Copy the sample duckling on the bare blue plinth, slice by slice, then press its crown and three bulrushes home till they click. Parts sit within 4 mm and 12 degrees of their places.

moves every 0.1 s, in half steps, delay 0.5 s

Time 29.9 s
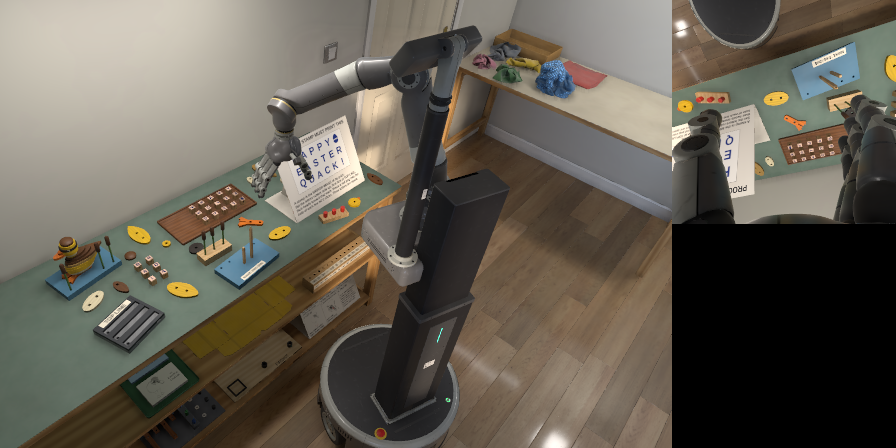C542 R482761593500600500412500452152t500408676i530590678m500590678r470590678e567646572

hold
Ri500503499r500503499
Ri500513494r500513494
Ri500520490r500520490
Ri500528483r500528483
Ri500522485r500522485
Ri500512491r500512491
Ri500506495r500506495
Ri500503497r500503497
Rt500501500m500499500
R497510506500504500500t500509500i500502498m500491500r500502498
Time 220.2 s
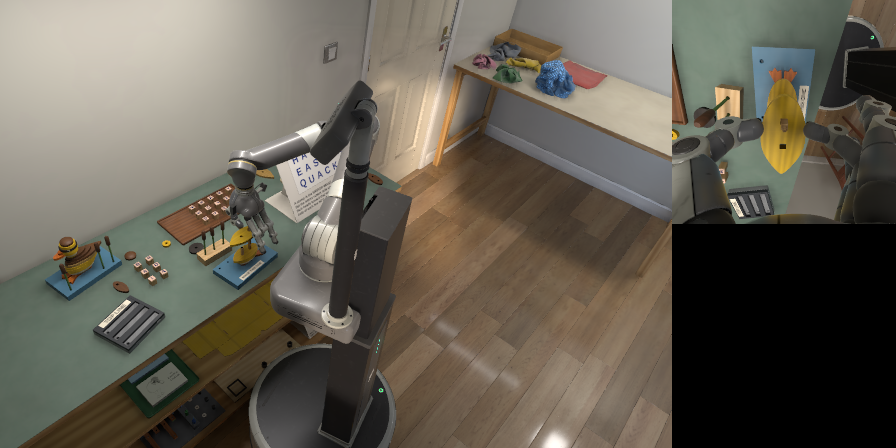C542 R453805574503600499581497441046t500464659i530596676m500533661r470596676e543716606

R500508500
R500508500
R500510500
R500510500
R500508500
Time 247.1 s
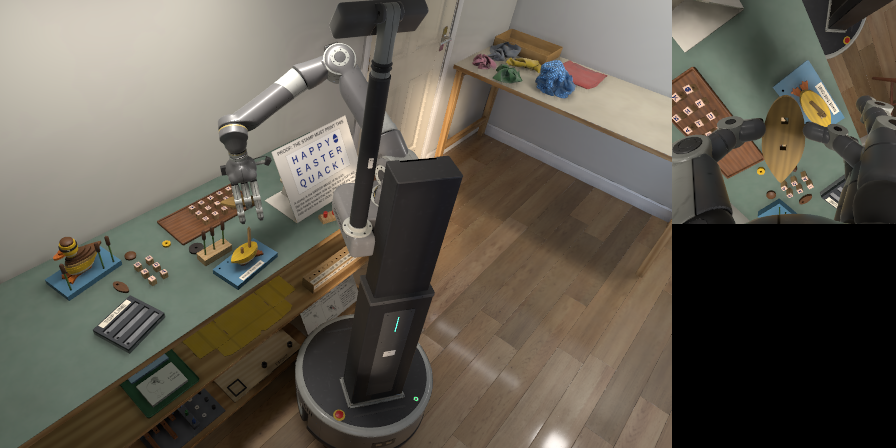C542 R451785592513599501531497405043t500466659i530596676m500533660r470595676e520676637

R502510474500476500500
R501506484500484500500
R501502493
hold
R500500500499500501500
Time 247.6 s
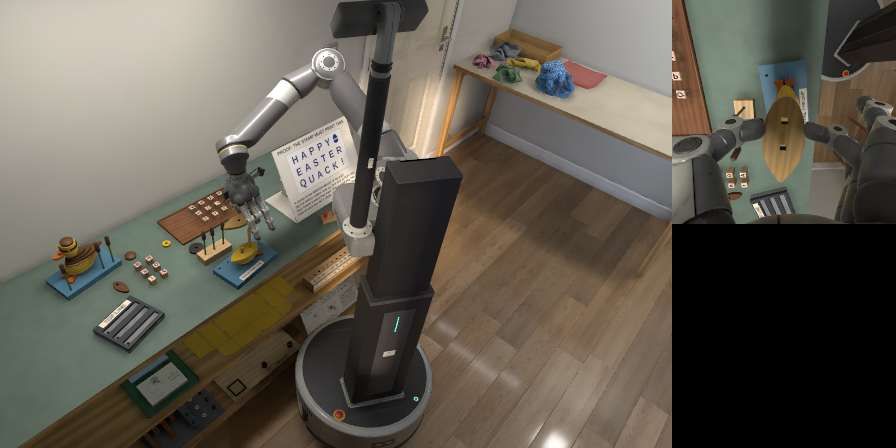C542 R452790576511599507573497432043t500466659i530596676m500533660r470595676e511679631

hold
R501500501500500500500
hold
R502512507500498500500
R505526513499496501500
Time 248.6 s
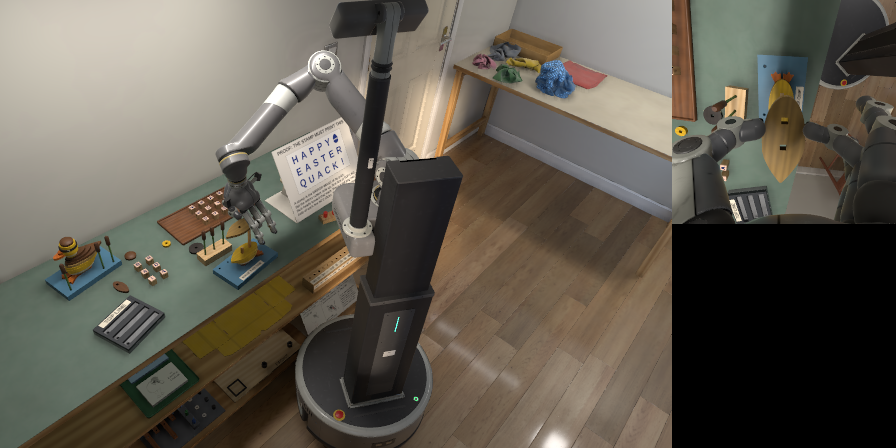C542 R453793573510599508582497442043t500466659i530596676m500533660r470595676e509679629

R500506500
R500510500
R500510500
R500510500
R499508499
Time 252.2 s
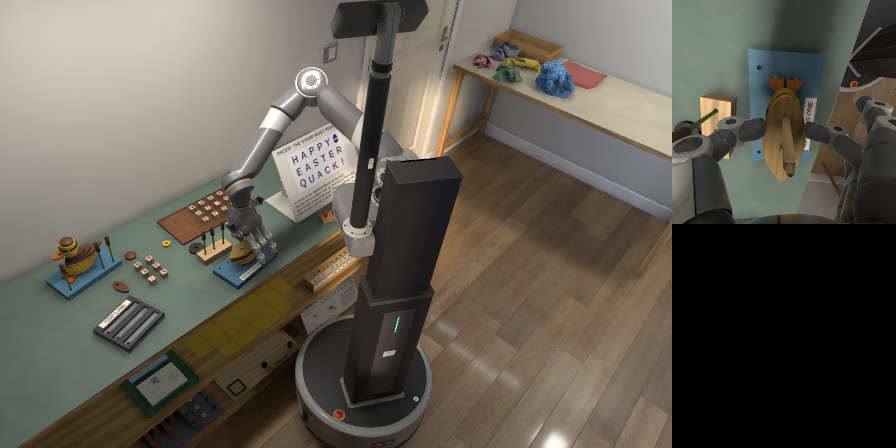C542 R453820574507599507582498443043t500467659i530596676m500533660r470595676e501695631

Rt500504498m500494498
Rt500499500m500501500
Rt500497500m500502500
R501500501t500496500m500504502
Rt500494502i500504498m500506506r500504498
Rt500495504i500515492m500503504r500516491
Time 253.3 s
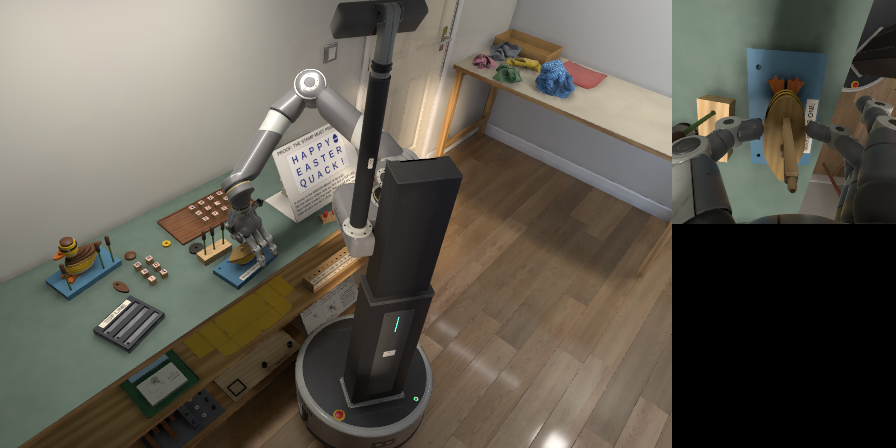C542 R453821574507599507582498443050t500464659i530596675m500537663r470595676e500696631

hold
R500496500i500502498m500500501
R500476500t500500501
R500452500
R501430501e524460504
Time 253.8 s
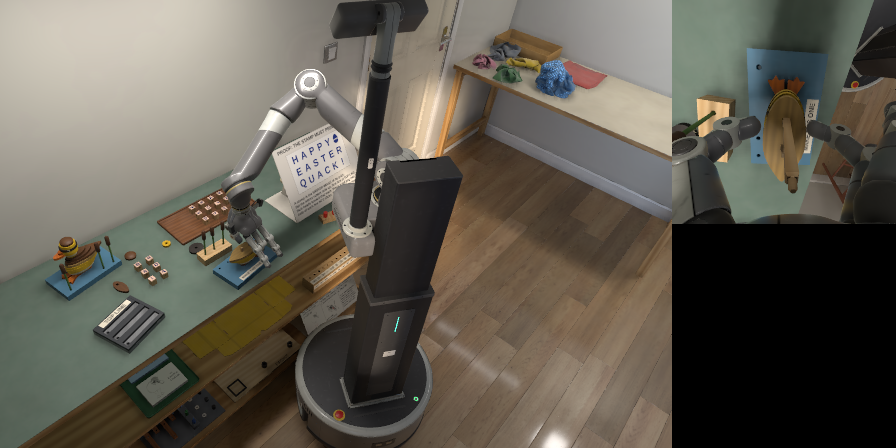C542 R453821574507599507582498443054t500460663i530621660m500538664r470619661e500696631

R501414501499502499500e531454505
R500406517499506499500e541446506
R501404531500512500500e550444509
R501420559500522500500e559454523
R502440585499532501500e565468534
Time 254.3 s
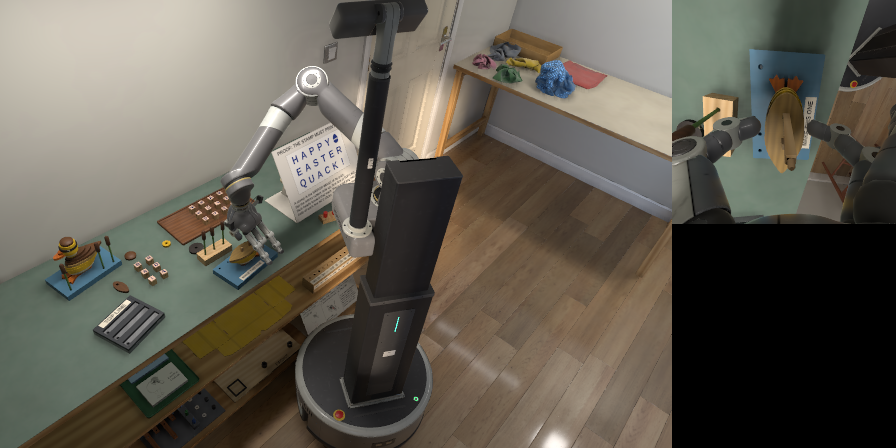C542 R453816574507599507582498443055t500460663i530624657m500538665r470625657e502692631

R501454598499536501500e566476535
R502462599499538501500e563480530
R502464599499538501500e560482527
R505464599499536501500e557484524
R507466600500536503500e554486518
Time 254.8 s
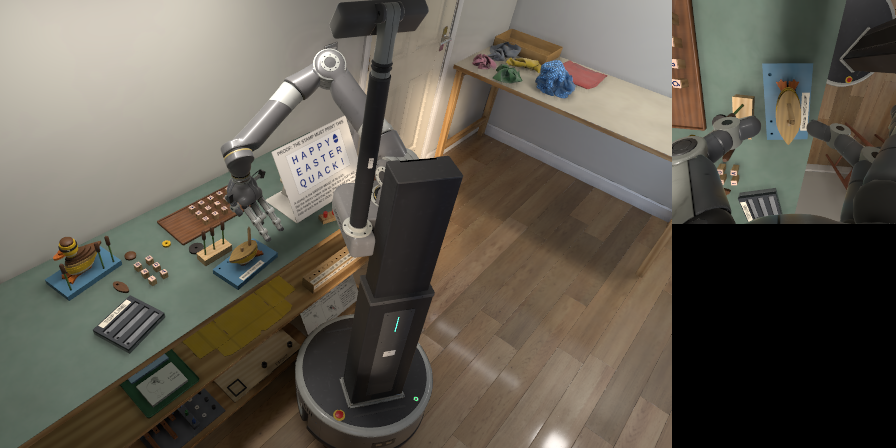C542 R453792581507600506577498436054t500460664i530624657m500538665r470625657e515678634

R508466599501538501500e550486514
R510464597501538501500e547488512
R510466597500536503500
R512468597500536503500
R514472596501538501500
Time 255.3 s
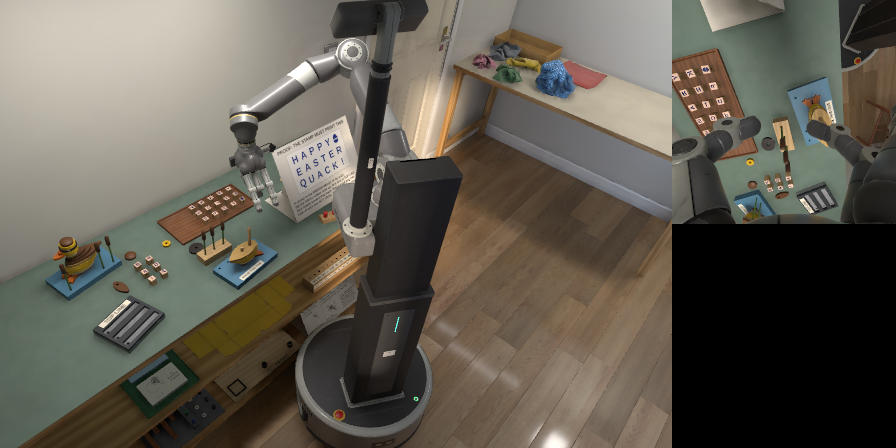C542 R454781608507600502550498413054t500460664i530624657m500538665r470625657e533673643

R515480594501538501500
R517486596501536501500e530502512
R519490596503536503500e529506513
R522494596503536503500e527506512
R525498593503536503500e523508511
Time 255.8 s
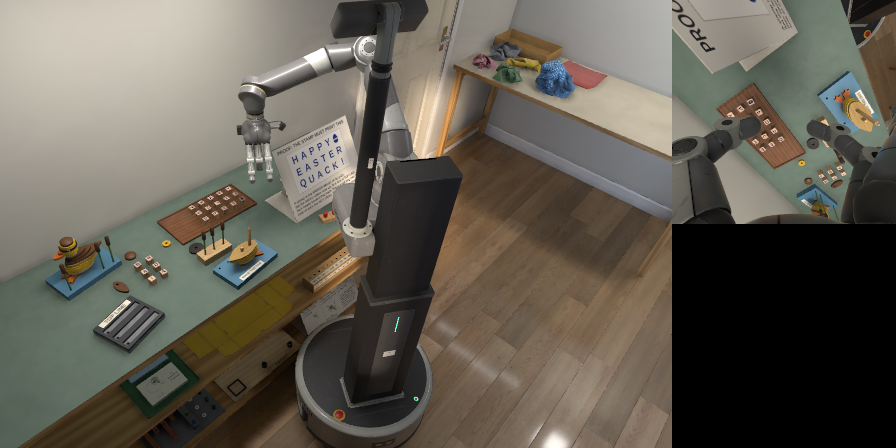C542 R457771635504600499516499401054t500460664i530624657m500538665r470625657e546670646

R525502593503538503500
R528506593501538501500
R529510591501536501500
R532516591501536501500
R533522590501536501500e509528522
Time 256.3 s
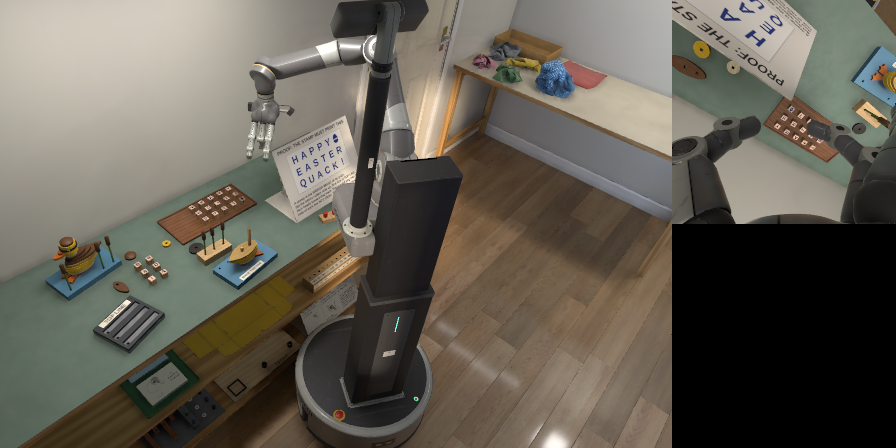C542 R462767661502600499481500402054t500460664i530624657m500538665r470625657e554670649

R533536590501536499500e508538527
R533550587501536499500
R535560583501534501500
R536564578501532501500
R536564578503532500500
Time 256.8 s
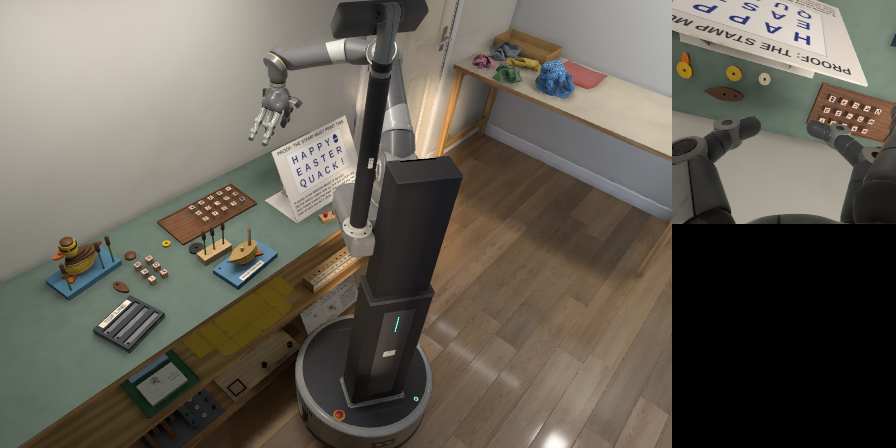C542 R469770687500600500447500415054t500460664i530624657m500538665r470625657e558674653

R534566577503532500500
R534570574501530501500
R534574571501528501500
R531580563503526500500e492568523
R525586555503522500500e491574521
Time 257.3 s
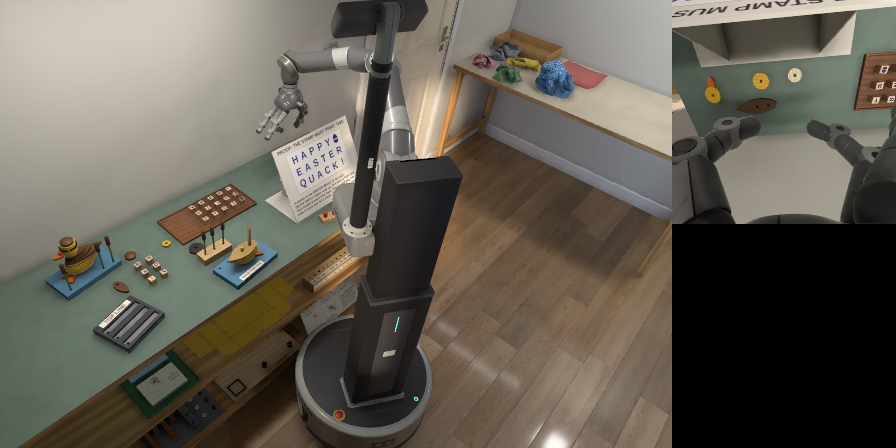C542 R479784711500600499422499437054t500460664i530624657m500538665r470625657e559686661

R519584543503518500500e490570516
R518578536503514500500
R513564529501510501500
R509552522501508501500
R506536514503506500500
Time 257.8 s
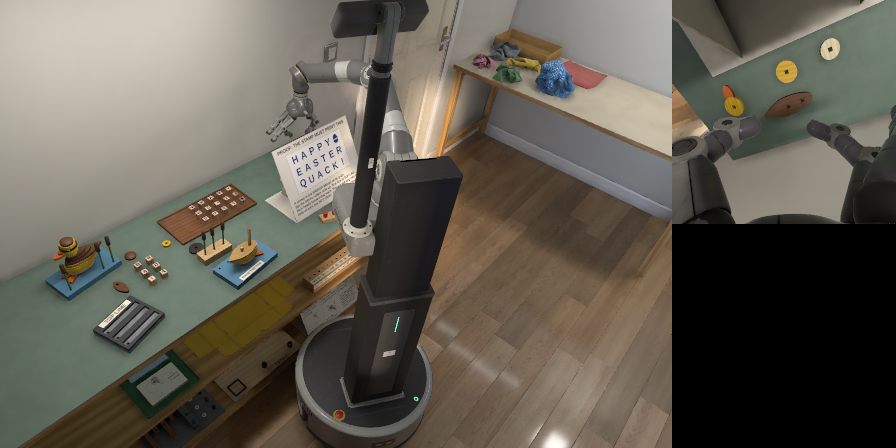C542 R489803731500600499407500462054t500460664i530624657m500538665r470625657e557703667

R504522507503504500500
R502510504
R500502503500500500500
R500500500
hold
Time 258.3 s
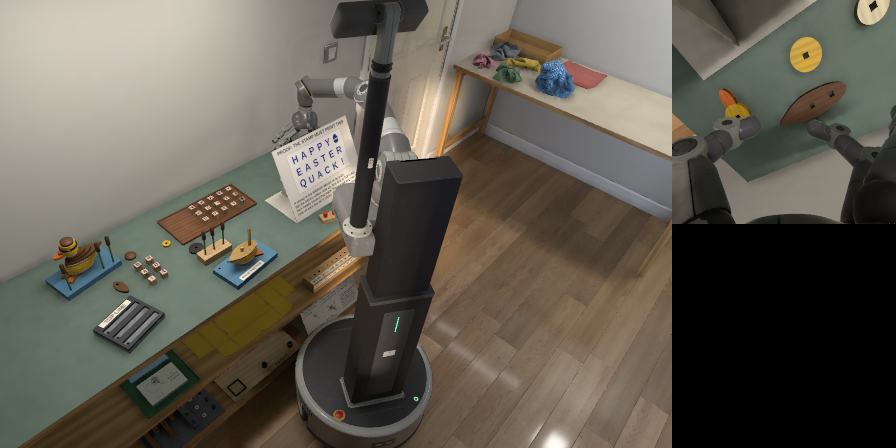C542 R493823740500600499403500475054t500460664i530624657m500538665r470625657e553720670

hold
hold
Ri500490509
Ri500487510
Ri500487510
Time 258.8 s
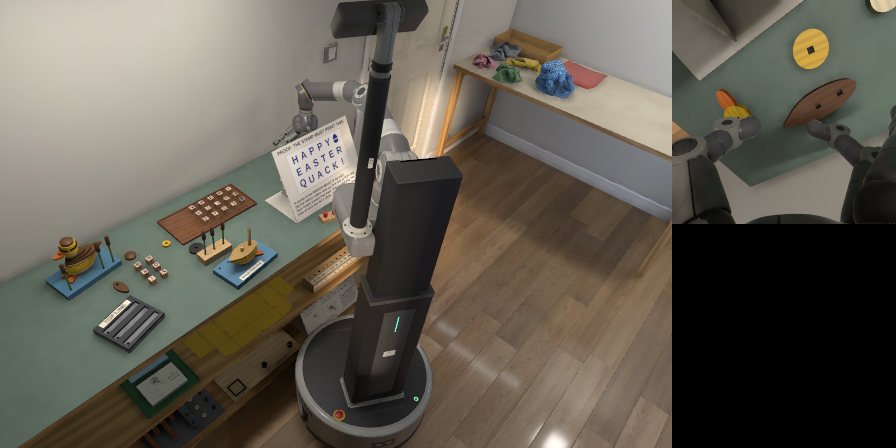C542 R494826741500600500403500477054t500460664i530624657m500538665r470625657e552723670

Ri500486509
Ri500486508
Ri500486508
Ri500486507
Ri500490505
hold
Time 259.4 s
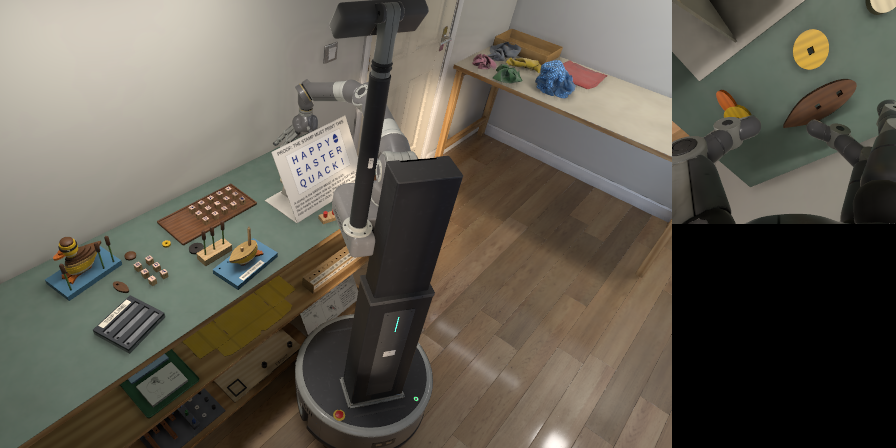C542 R494826741500600500403500477054t500460664i530613666m500538665r470625657e552722670

hold
R507502504500506500500
R516506507500514500500
R524510509500518500500
R529514511500522500500
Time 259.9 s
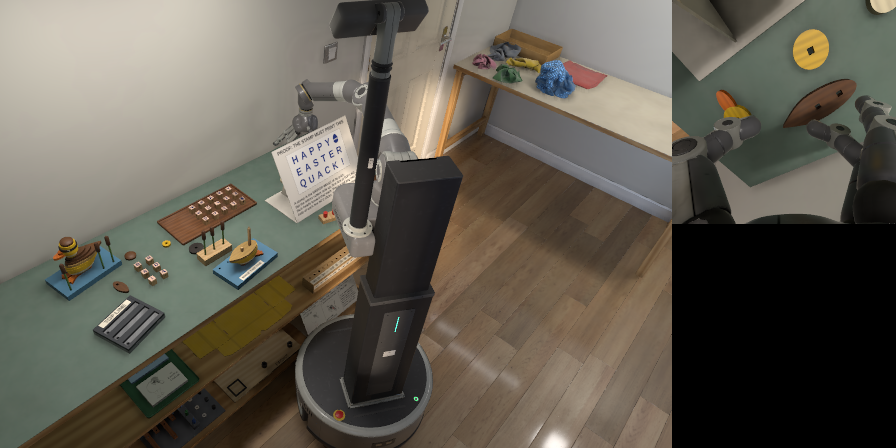C542 R494826741500600500403500477054t500460664i530593677m500538665r470625657e552722670

R529520511500522500500
R524522509500520500500
R520522508500516500500
R516522507501510501500
R509528503
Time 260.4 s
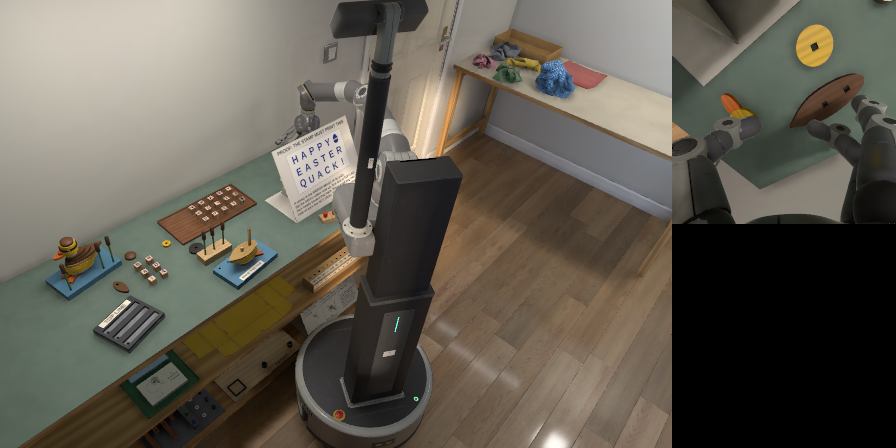C542 R497828743500600500401500485054t500460664i530591678m500538665r470625657e554723670

R503530500500502500500
R499520499
R500510500i500498500
Ri500497501
Ri500495501
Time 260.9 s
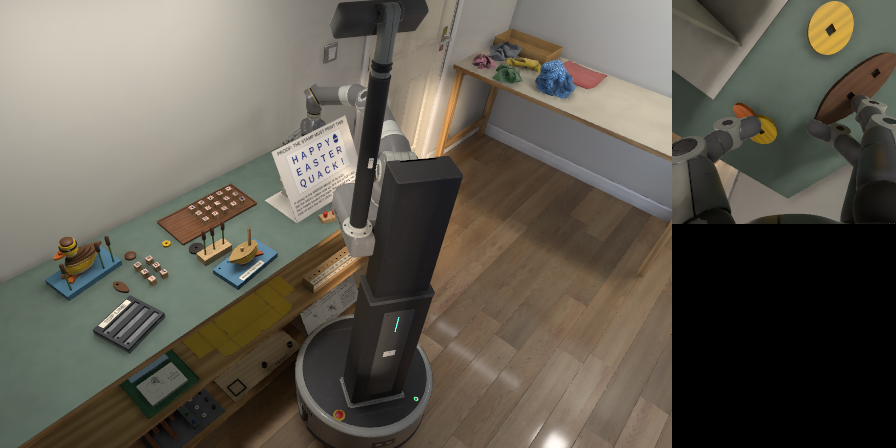C542 R503833745500600500400500502054t500460664i530591678m500538665r470625657e556727671

R503506500i500493503
R523508505i500492503
R547508509i500492504
R560508510i500492504e537498505
R557508510
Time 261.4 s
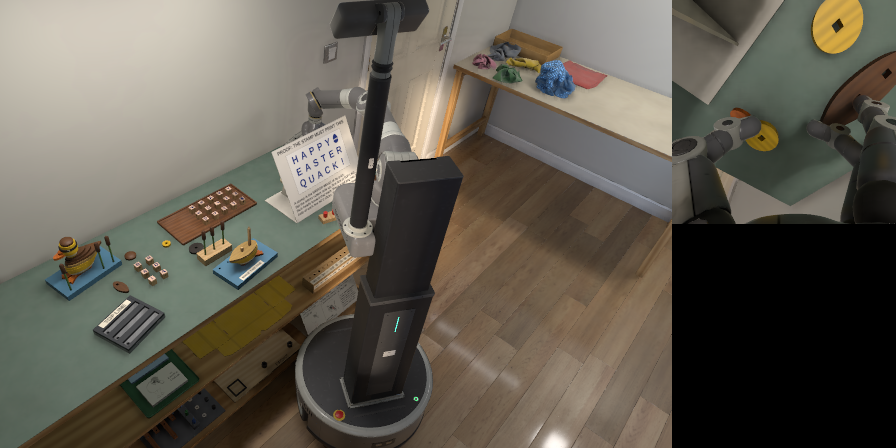C542 R503837745498600500400498503054t500460664i530592677m500538665r470625657e557729671

R536506506i500489505
R514500502i500485506
R503488500
R503474500i500488504
R503466500i500493503
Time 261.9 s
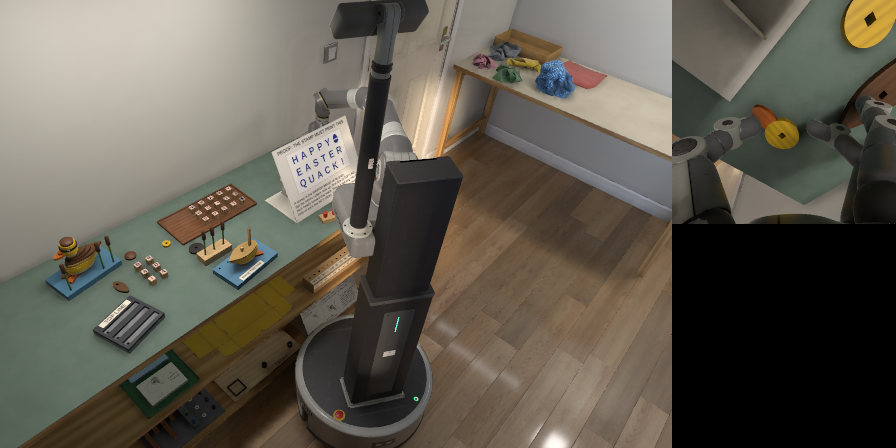C542 R512837747497600500400497503054t500460664i530596676m500538665r470625657e563728672

R500464500i500497501
R497478500
R499492499
Rt500500499
hold
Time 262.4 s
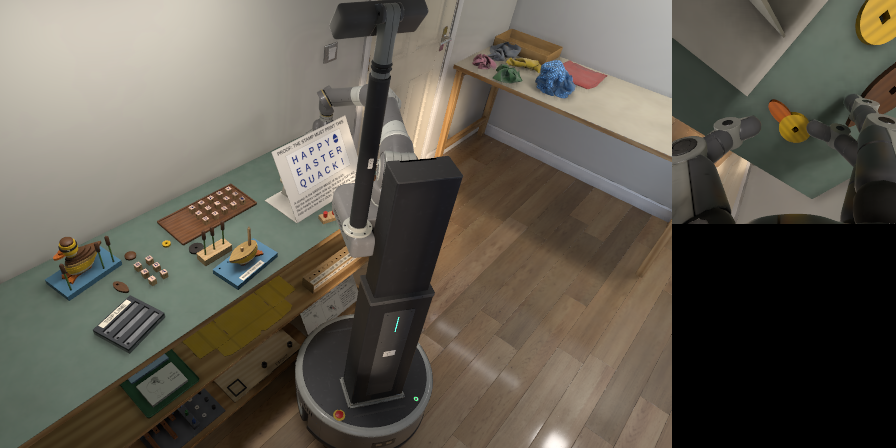C542 R516834747499600500400499503054t500460664i530582681m500538665r470625657e566725672

R500498500t500499502i500535482m500499500
R494482497t500501502i500542477m500495499r500497503
R484462493t500501500i500538477m500499500r500500499
R471444487500500503500t500501502i500517488m500497499r500499501
R460438481500502503500t500505501i500499501m500493498r500496503
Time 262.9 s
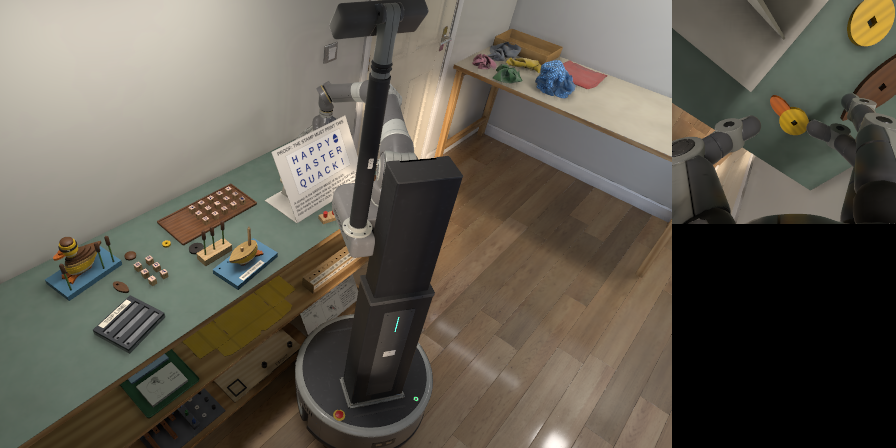C542 R516830747500600500400500503055t500460664i530580682m500538665r470625657e566722671

R450438474499512501500t500507500i500492506m500488496r500494505
R443444470499520501500t500497499i500503498m500505501r500504496e486466492
R451460476500526503500t500496497r500505496
R461478480499530501500t500495498
R466494484499532501500r500505496
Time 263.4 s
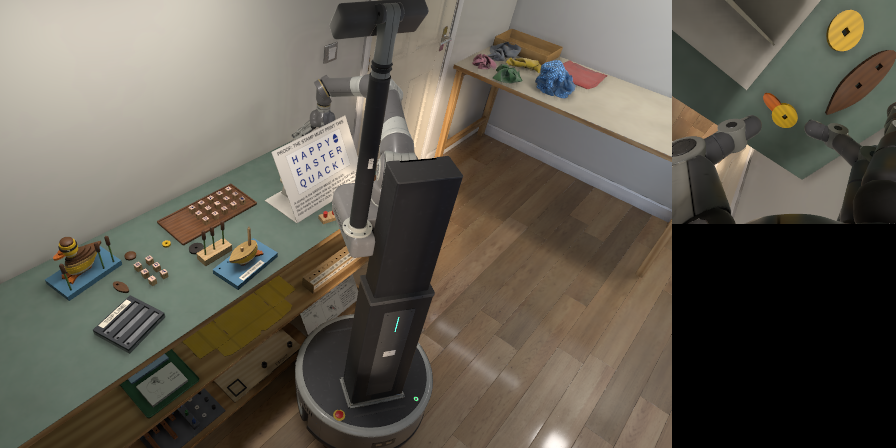C542 R511820745499600501400499503050t500461665i530623659m500535665r470622660e566716671

R466506484499534501500i500502498m500501500r500504496
R470518485500534500500
R471532487500532500500r500503497
R471548487500528500500
R476558488500524500500i500503497r500503497
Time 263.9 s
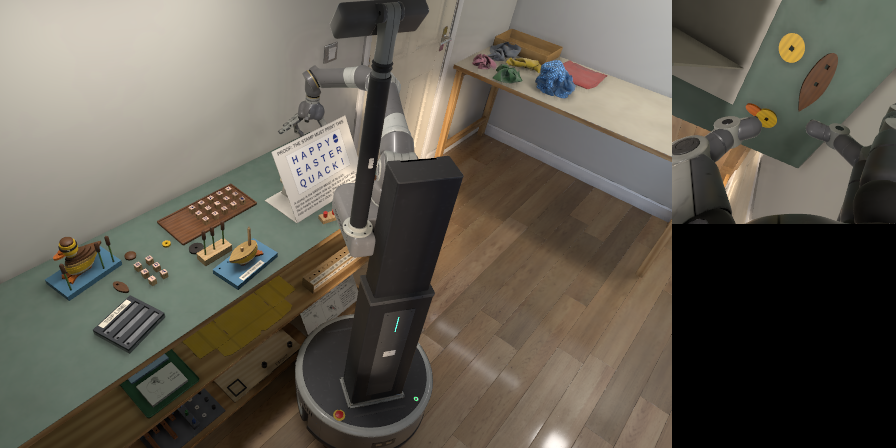C542 R498809739497600501403497526053t500461663i530623659m500537665r470621660e562707669

R483556492501518501500r500503497
R490548493501512501500
R494534497501508501500r500503497
R497522497
R499510499
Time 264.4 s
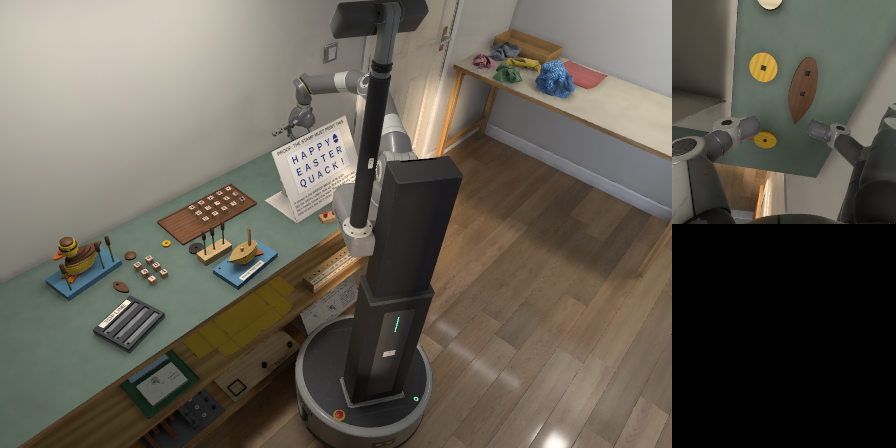C542 R490818735498600501415498553055t500460663i530623659m500538665r470621660e556710669

R499504499500500500500r500503497
hold
R500500500r500503497
Ri500501499r500509492
Ri500492506r500509492
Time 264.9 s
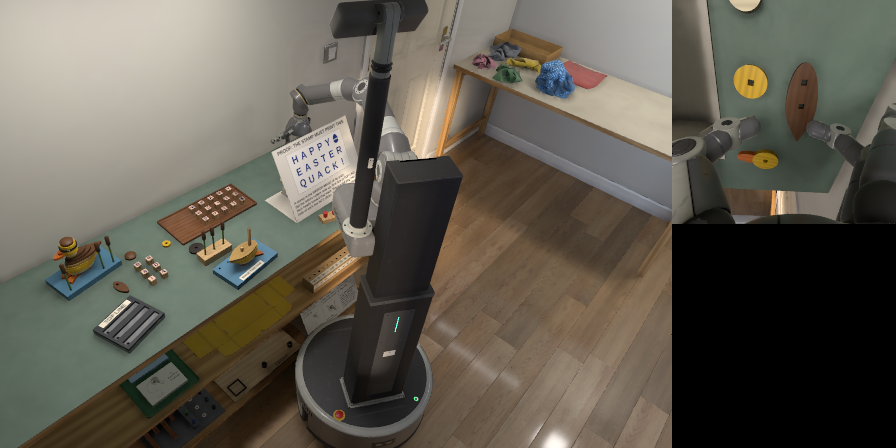C542 R487828734498600502421497561055t500460663i530622659m500538665r470619662e552717669

Ri500487510
Ri500488509
hold
hold
Ri500501500
hold
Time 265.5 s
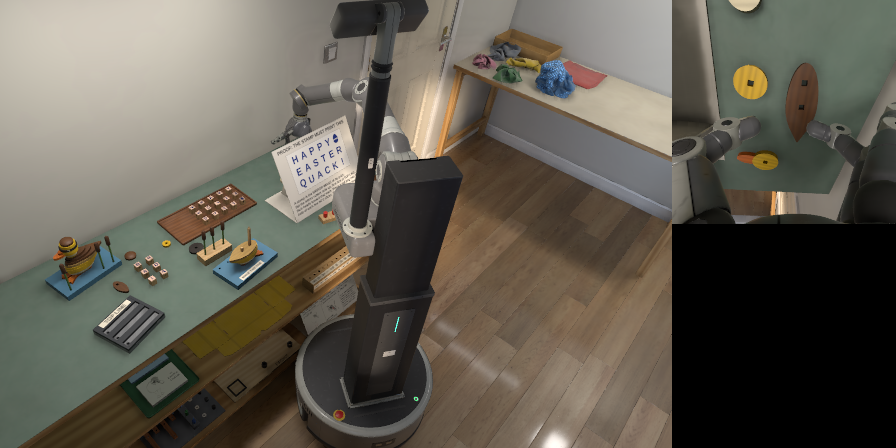C542 R487828734498600502421497561054t500460663i530619662m500538665r470622659e552717669

Ri500499500
Ri500495503
Ri500492504
hold
hold
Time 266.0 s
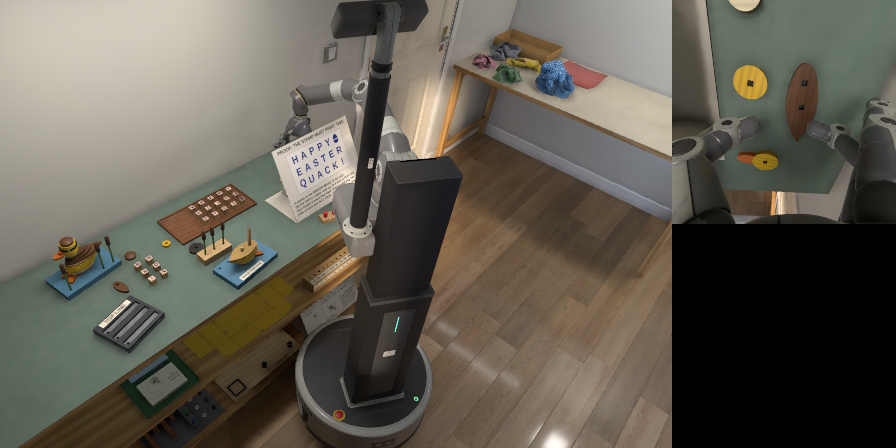C542 R487828734498600502421497561054t500460663i530606672m500538665r470624658e552717669

R501476499i500495502e513490501
R501450499500498500500i500495502e516472498
R506428497500492500500i500495502
R507414496499488499500i500496501
R510402493499482499500i500497501
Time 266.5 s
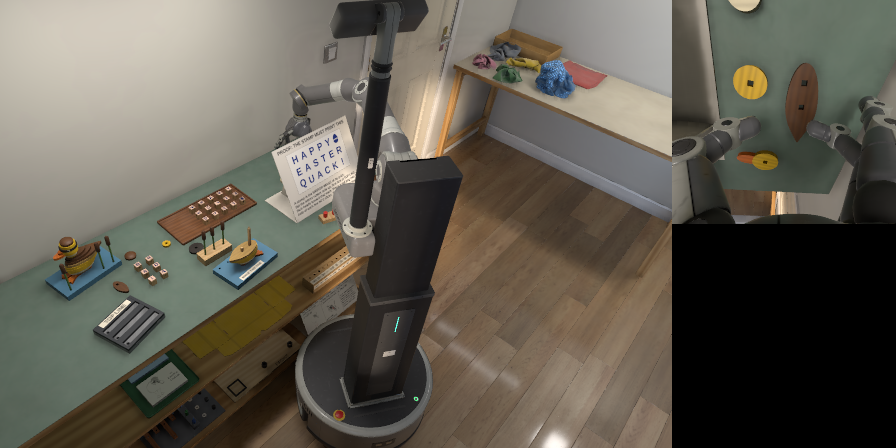C542 R487828734498600502421497561054t500460663i530598675m500538665r470624658e552717669

R515398490499474499500
R517410488499468499500
R517430488499464499500e522462491
R518460490499464499500
R518482492499464499500
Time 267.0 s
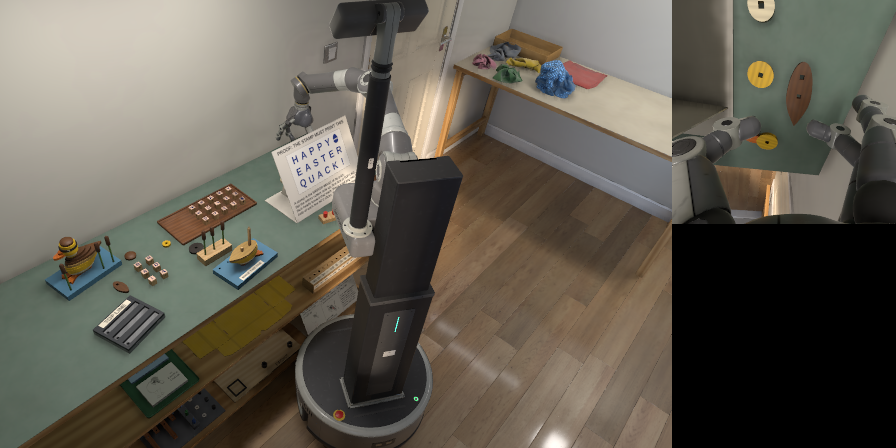C542 R488811733498600502417497555054t500460663i530591678m500538665r470624658e556708668

R515494495499462499500
R511500497499462499500
R510508501500464497500
R510514507500464497500
R509528522499466499500
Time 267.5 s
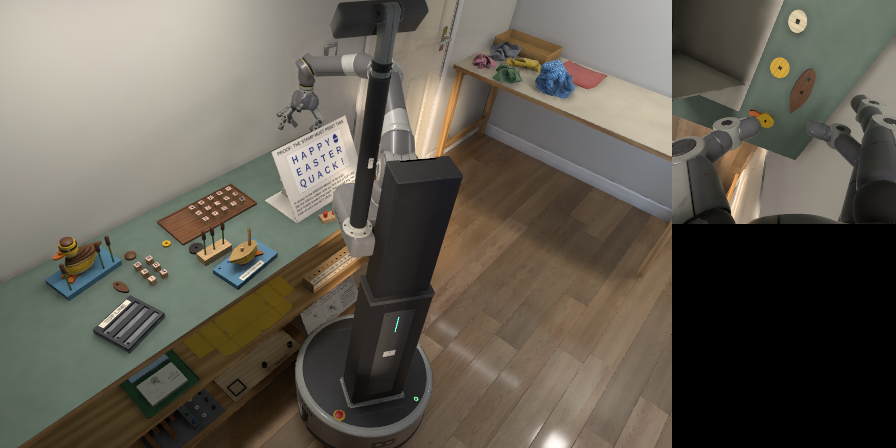C542 R493793730498600501403498526054t500460663i530591678m500538665r470624658e562694665

R507544537499468499500
R502570541501478499500
R498592540e478582520
R498602531500498500500e476588516
R498602523
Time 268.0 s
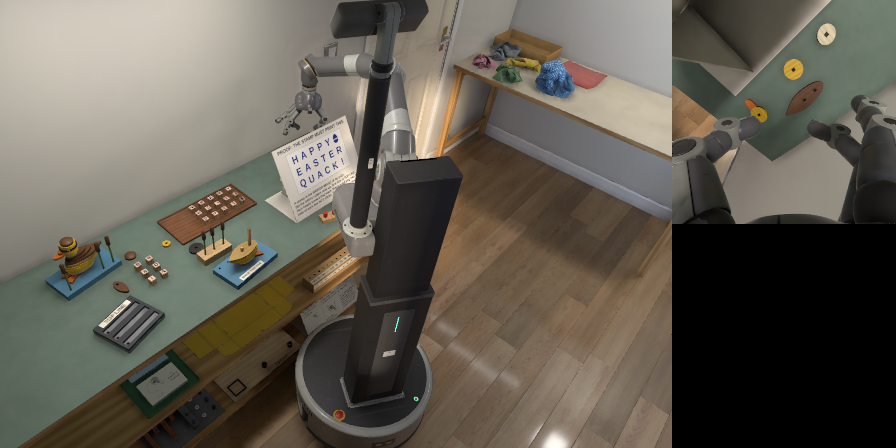C542 R496794731499600500401499490054t500460663i530591678m500538665r470624658e564694665

R498592517
R496578513
R499560510
R500544506
R500534503
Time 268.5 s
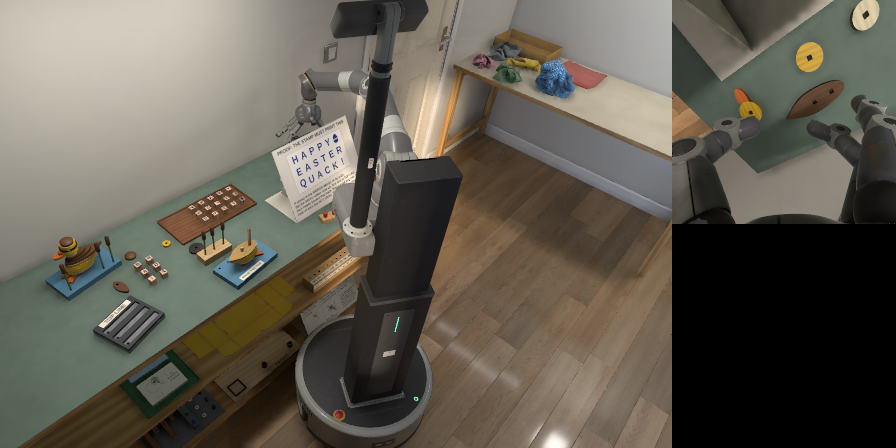C542 R497817740500600499403500476054t500460663i530591678m500538665r470624658e558713669

R499530501
R500520500
R500510500
R500508500i500495502
Ri500492503
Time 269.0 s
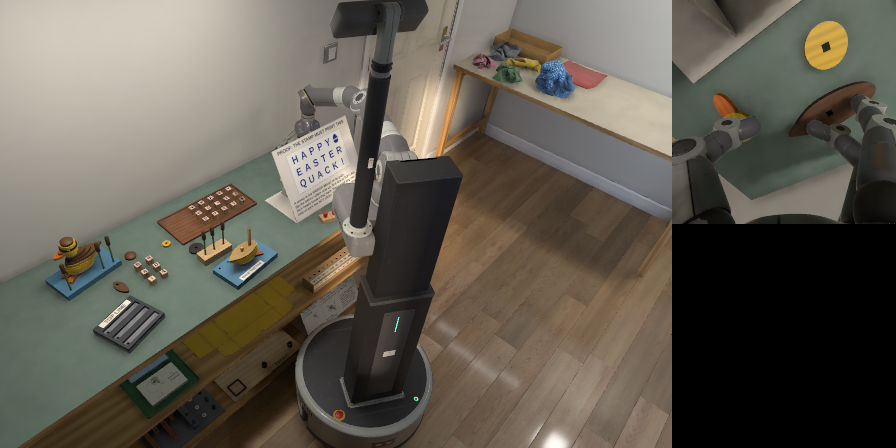C542 R496834743500600499403500477054t500460663i530591678m500538665r470624658e551729670

R503506500i500489504
R516508504i500487504
R533508506i500486505
R543508507
R544508509i500487505
R541510509i500488505e527498504
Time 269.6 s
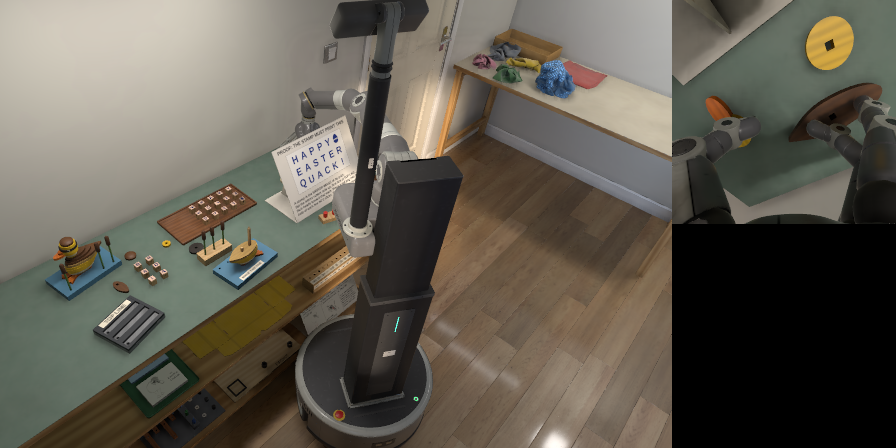C542 R496837743498600499403498477054t500460663i530593677m500538665r470624658e551732670

R540510507503500494500
R528508505i500488505
R514502502i500486505
R504488501i500485506
R503474500i500485505
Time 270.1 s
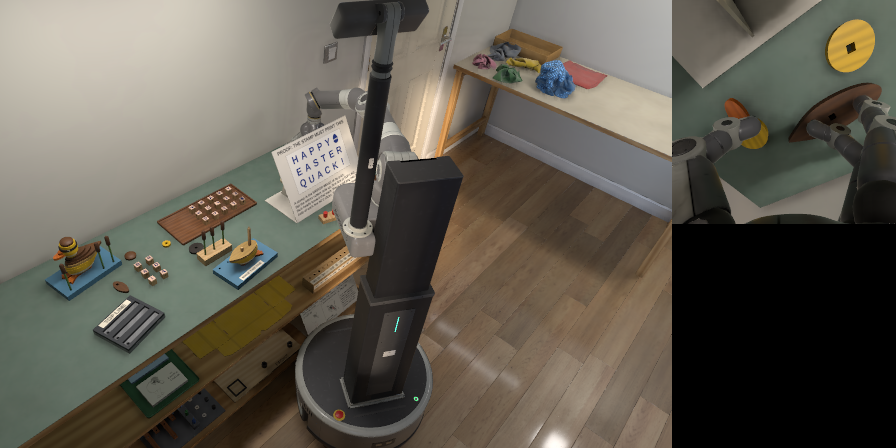C542 R503837744497600499403497477054t500460663i530592677m500538665r470624658e557730671

R503466500
R500464500i500503499
R500478500i500509497
Ri500510497
Ri500507497
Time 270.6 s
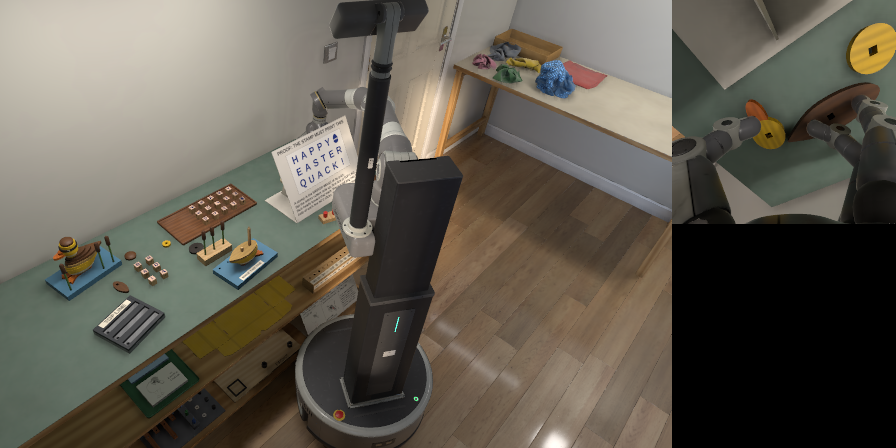C542 R508836745498600499403498477054t500460663i530588679m500538665r470624658e561728671

hold
R497498497t500500503i500536478m500499500r500501499
R484486490500502500500t500499506i500533481m500495499r500499501
R470476482500506503500t500498502i500528482m500501501r500501499
R458470477500516503500t500499499
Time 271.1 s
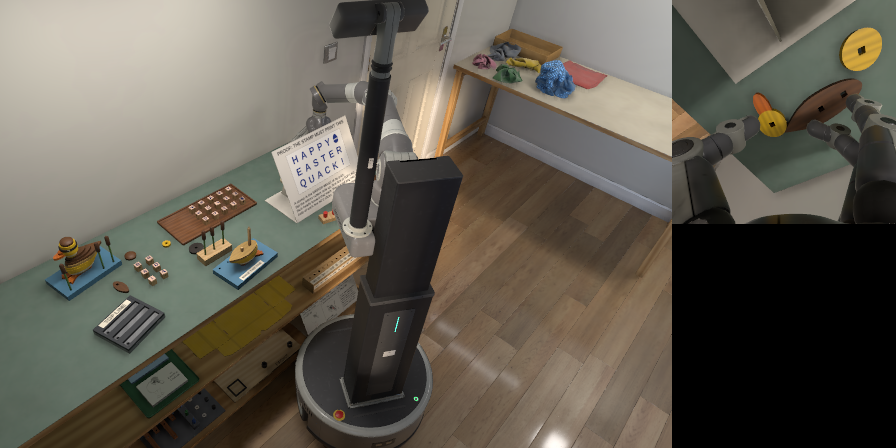C542 R508830745500600500403500477055t500459664i530587680m500538665r470624658e562723671

R455470474500524503500t500500497m500503501
R463476478500530503500r500502498e497482497
R476478485499534501500
R483482489499536501500
R483482489499536501500
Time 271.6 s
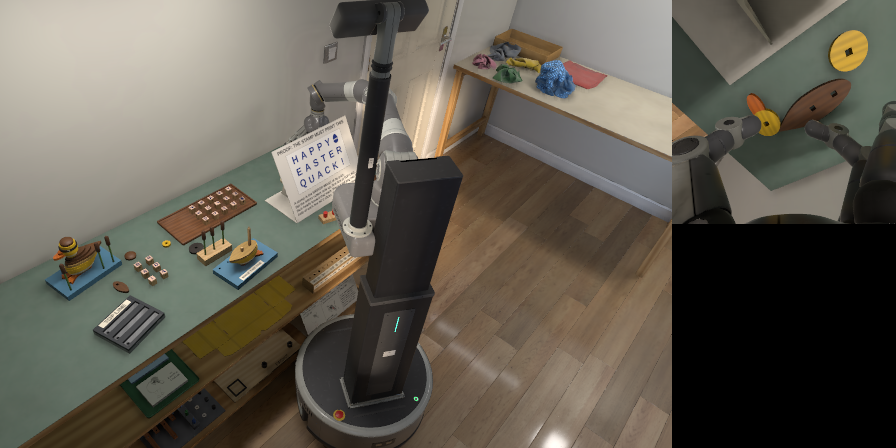C542 R505827743499600500402499479053t500460667i530621660m500535665r470623659e561720671

R483486489499536501500
R483490489500536500500r500503497
R484496490500536500500
R483500492500536500500
R484510490500532500500
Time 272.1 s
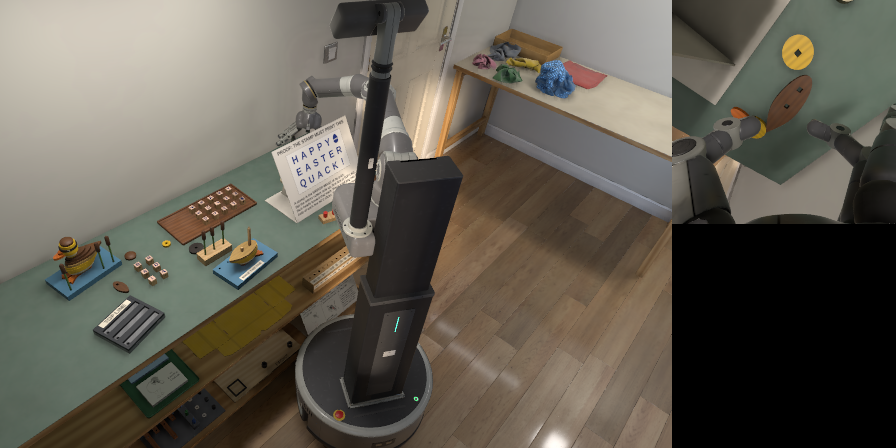C542 R496821738497600501400497508055t500460664i530623658m500538666r470623659e559715670

R487520490500528500500
R490534493500524500500e493520502
R490540496501518501500e496528504
R493534496501512501500
R496524496500508500500
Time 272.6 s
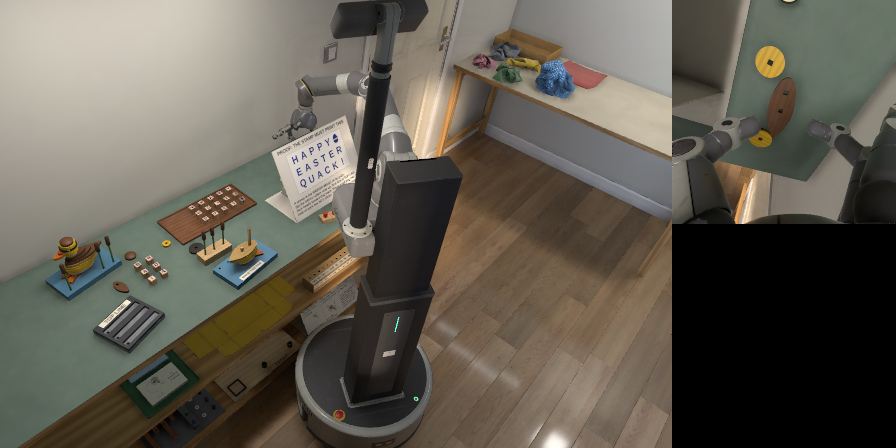C542 R491819736497600501410497542055t500460663i530623658m500538666r470622659e557712669

R499512499
hold
hold
hold
R509518503500496500500t500502497m500496494r500502498
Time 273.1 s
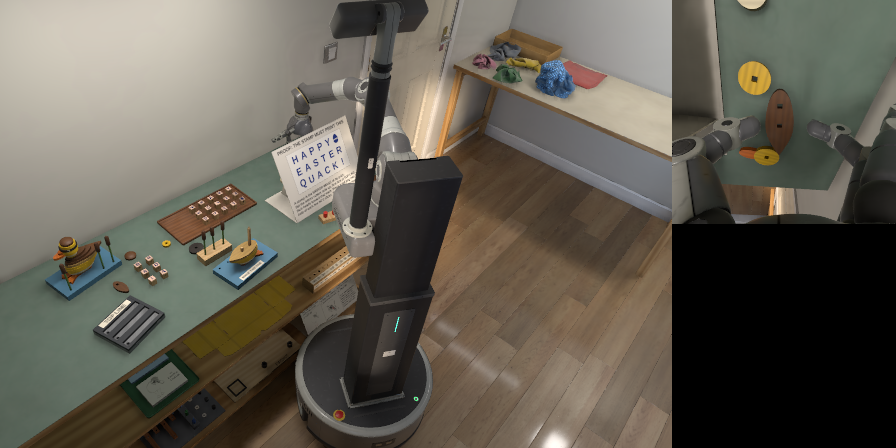C542 R488827734498600502420497560055t500460664i530623658m500538666r470622659e554717669

R514536505500492500500t500505494m500495494
R513540504
R504530501t500502499m500500501
R500526500t500501501i500499500m500495498r500502498
R500524500t500498501i500501499m500499499r500503497
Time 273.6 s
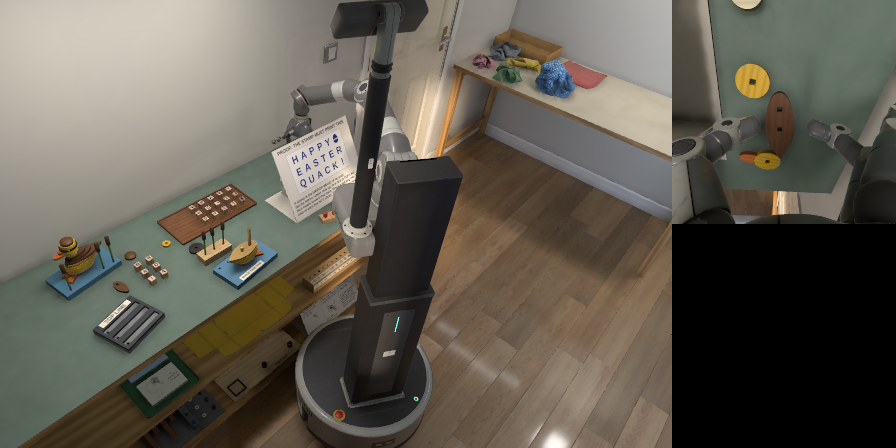C542 R488828734498600502421497561055t500460664i530623658m500538666r470622659e554718669

R501522499t500500502m500497499r500503497
R500514500t500501499m500502500r500505496
Ri500504496
R500502500
Rr500501499
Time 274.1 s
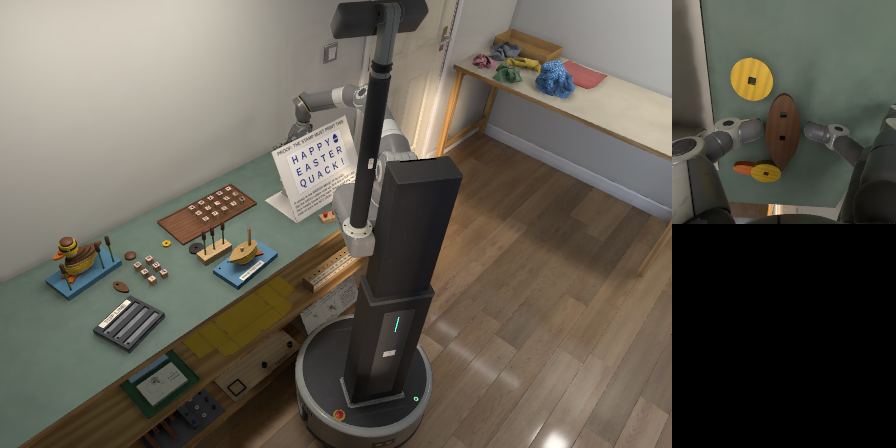C542 R490837735498600502419497559046t500464659i530623659m500533661r470621660e553724670

Ri500504496
Rt500506500i500503497m500496501
hold
Rt500506500m500495500
Rt500504500i500504496m500495500
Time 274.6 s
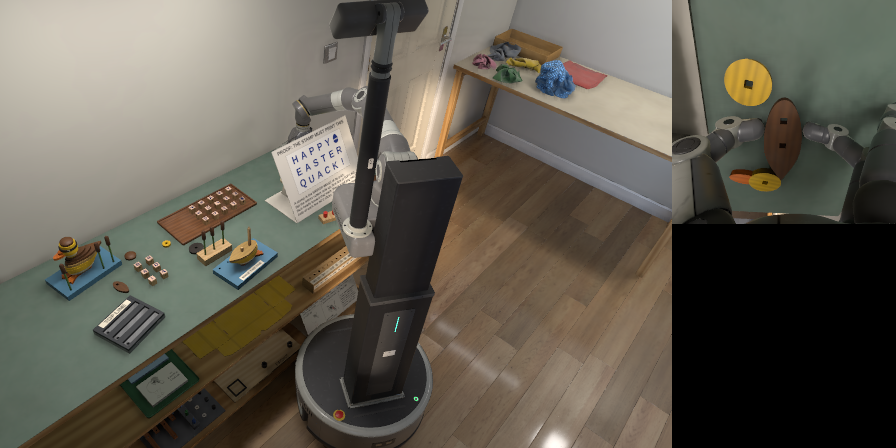C542 R490841735498600502419497559045t500465658i530622660m500533660r470624657e553726670

Rt500499499i500504496m500498499
Rt500501499i500502498m500495498r500497503
Rt500502498i500498502m500494497r500493506
Ri500495504r500493506
Ri500495504m500495498r500492506
Rt500503499i500495504r500492506
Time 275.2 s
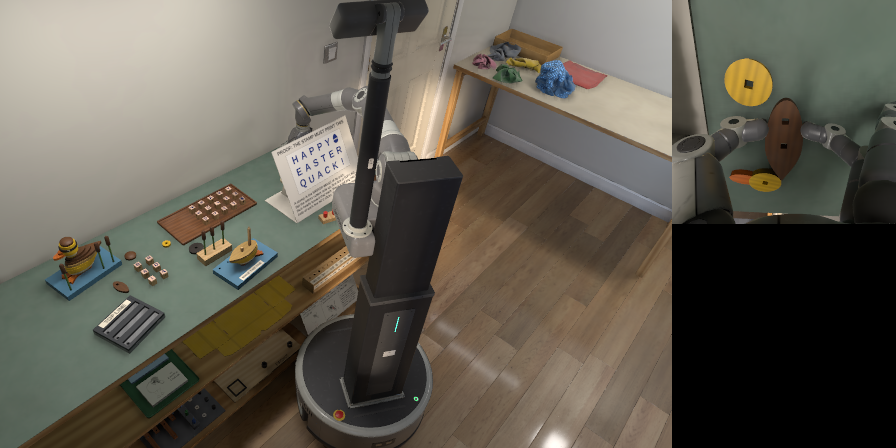C542 R490841734498600502419497559037t500470658i530620661m500530661r470625657e553726670

Rr500492506
R500498500t500505498m500493497r500492505
R500492500t500509497m500486495r500496502
R499482499t500513494m500479490r500497502
R497470497501498501500t500514494i500498501r500494503
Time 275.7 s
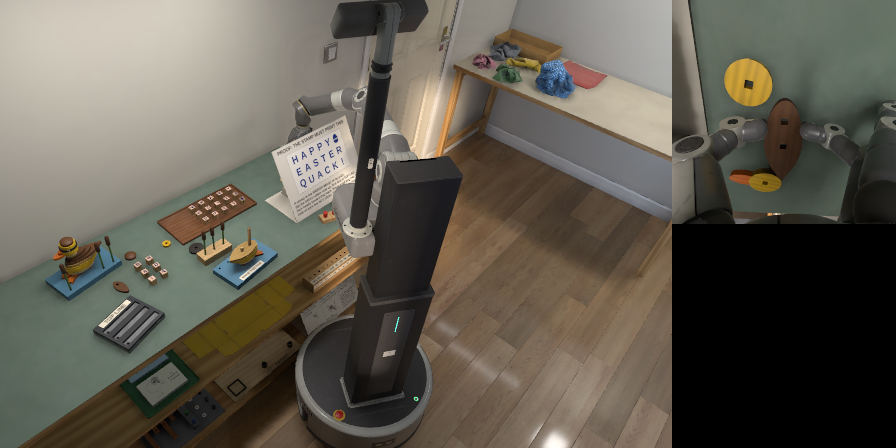C542 R490841734498600502419497559037t500469658i530615665m500529660r470617663e553726670

R497458494500496500500i500497502m500478490r500492504
R496440490500494500500i500497502e514460500
R490424488500492500500i500495503r500493503
R482410478500486500500
R474406467499480499500
